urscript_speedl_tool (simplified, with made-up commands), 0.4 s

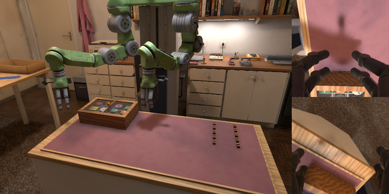R -462 452 1000, 0 100 0, -29 0 96, 126, tips 19 -74 146, 18 74 147, -18 74 146, -18 -74 147. L 7 427 898, 0 100 1, -32 1 -95, 40, tips 18 28 146, 18 -28 146, -18 -28 147, -18 28 146. Base. Camera 1374, -1 40 92, 100 3 0

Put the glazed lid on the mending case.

halt
